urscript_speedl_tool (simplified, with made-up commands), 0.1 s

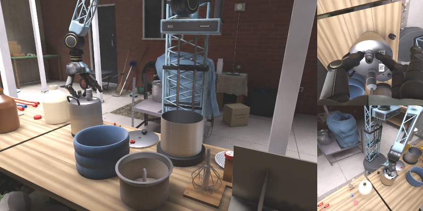R -430 281 1139, 0 100 0, 65 0 76, 31, tips 0 -30 176, 30 113 166, 0 25 177, -30 113 166. Camera 507, 0 29 96, 100 -1 0

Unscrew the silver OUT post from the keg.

speedl(in_tool([-0.004, 0.001, 0.001, -0.02, 0.02, 1.82]), a=5)
rq_move(215)
set_thumb([0.000, 0.000, 0.000])
set_index([0.000, 0.000, 0.000])
set_middle([0.000, 0.000, 0.000])
set_ring([0.000, 0.000, 0.000])
